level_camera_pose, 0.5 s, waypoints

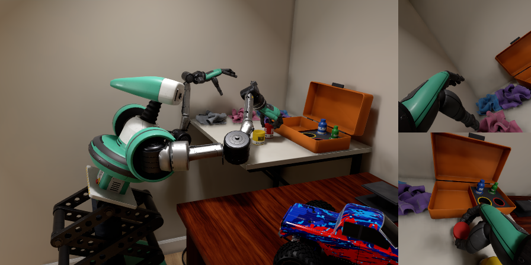R 335 438 1478, 6 90 43, 99 0 -13, 37, tips 15 17 125, 24 68 126, 6 68 126, -10 40 60, -21 40 55. L 154 295 1737, 72 64 26, -61 76 -22, 96, tips 15 12 123, 21 -106 124, 4 -106 125, -13 -107 122, -28 -104 102. Base. Camera 498, 0 31 95, 100 -1 0
R584609620506590543599500487037t500500500i500500500m500500500r500500500l500500500 L539574684572564526439576478096t500500500i500500500m500500500r500500500l500500500 B500500500

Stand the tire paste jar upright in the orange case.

R584604619506590543599500486022t501520497i498490498m500491497r500500497l500501496
